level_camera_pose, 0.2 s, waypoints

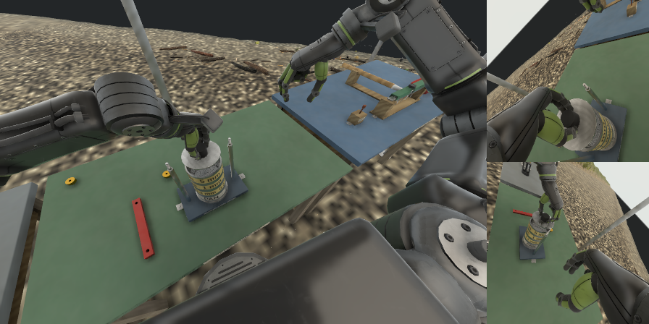R 149 238 410, 0 100 0, -99 0 17, 47, tips 15 16 124, 24 78 125, 7 77 126, -10 40 66, -22 39 60. L -115 319 291, 0 100 0, -16 0 -99, 29, tips 15 -25 124, 24 -69 125, 6 -69 125, -10 -42 56, -22 -42 51. Base. Head -22 52. Camera 1291, 0 79 61, 100 0 0
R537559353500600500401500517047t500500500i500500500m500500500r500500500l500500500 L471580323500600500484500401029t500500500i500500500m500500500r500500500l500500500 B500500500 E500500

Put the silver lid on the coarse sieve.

R537559353500600500401500517046t500501500i500499500m500499500r500500499l501500499 L471583322500600501483501402014t501486497i499507498m500505498 E501500
